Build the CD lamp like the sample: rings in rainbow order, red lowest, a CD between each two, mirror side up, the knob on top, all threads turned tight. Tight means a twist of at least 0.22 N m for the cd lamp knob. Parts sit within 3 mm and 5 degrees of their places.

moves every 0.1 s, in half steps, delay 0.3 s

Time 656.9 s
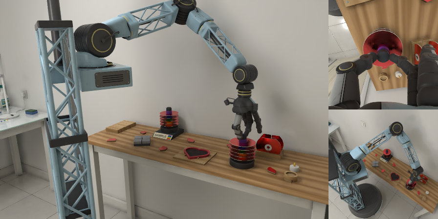C515 R588612555501600500579500562028t500473676i530602674m500525678r470595676e525468616

R496502503502584500500t500499500i500499500m500499500e488544531
R496502503500580502500i500496503m500501500e483556538
R498502502500552502500t500499500i500499501
R498502498500522500500t500499500m500500499
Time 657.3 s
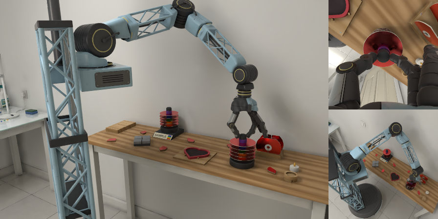C515 R588612554501600500600499503029t500473676i530604672m500525678r470595676e523473620

Rt500497500i500502499m500500499r500504498
Rt500495500i500503498m500503500r500505497
Rm500503500
R500500500500494500500m500503500r500503499
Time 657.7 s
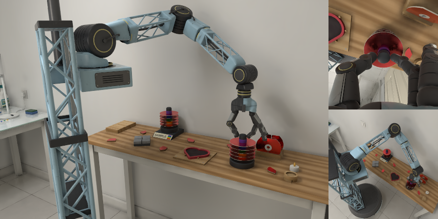C515 R588613555500600500596500472033t500472676i530603673m500528678r470595676e521480625

R500500500500464500500i500508495m500501500r500508496e506482489
R500500500500432500500i500515490r500514492
R500500500500416500500i500512492r500516489
R500500498500414500500i500513490r500515489
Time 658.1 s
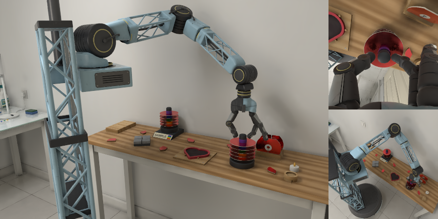C515 R588613555500600500597500476041t500467676i530603673m500531678r470601673e521480625

R500500500500414500500i500507494r500511491
R500500500500414500500i500505496r500507494
R500500500498414500500i500505496r500504497
R500498500498414500500
